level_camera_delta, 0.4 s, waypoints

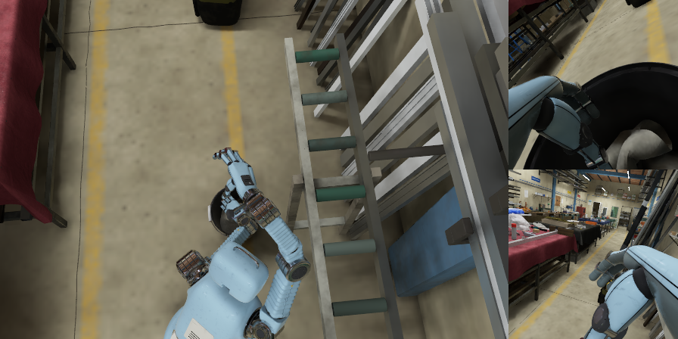R -131 1464 574, -53 85 6, -18 -18 97, 108, tips 16 23 126, 25 155 127, 7 155 127, -11 156 122, -28 156 103. L -138 2426 763, 6 100 0, 60 -3 -80, 79, tips 16 -41 127, 25 -137 127, 6 -137 127, -11 -138 122, -28 -141 106. Camera 2686, -2 93 38, 100 2 0

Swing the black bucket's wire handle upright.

R500500500 L478442497489457480501t500501500i500500501m500500500r500500500l500500500
